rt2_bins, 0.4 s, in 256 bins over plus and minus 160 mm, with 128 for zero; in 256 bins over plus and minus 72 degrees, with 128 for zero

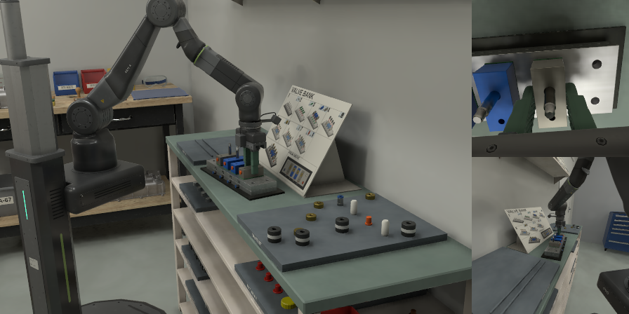R 245 -521 62, 0 0 -100, -42 -91 0, 31. Base. Camera -1003 -1437 548, 76 59 -28, 61 -79 -3

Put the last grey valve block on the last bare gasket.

0 128 128 130 128 128 128 154 128 128 128
